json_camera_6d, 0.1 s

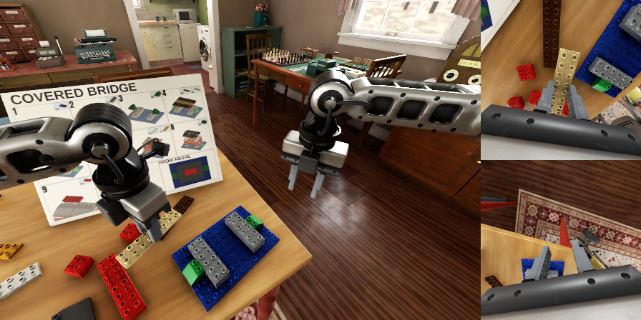R 140 61 441, 0 79 61, 87 30 -38, 38. L -171 132 373, 0 79 61, 85 33 -42, 25. Base. Camera 408, 0 -79 -62
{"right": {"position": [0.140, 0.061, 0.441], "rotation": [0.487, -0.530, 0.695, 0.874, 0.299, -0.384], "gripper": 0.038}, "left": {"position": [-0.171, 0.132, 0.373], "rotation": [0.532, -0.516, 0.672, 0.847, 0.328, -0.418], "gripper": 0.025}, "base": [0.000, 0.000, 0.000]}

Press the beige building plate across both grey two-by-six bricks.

{"right": {"position": [0.159, 0.060, 0.449], "rotation": [0.444, -0.549, 0.708, 0.896, 0.276, -0.348], "gripper": 0.038}, "left": {"position": [-0.116, 0.131, 0.375], "rotation": [0.610, -0.487, 0.625, 0.792, 0.375, -0.481], "gripper": 0.000}, "base": [0.000, 0.000, 0.000]}
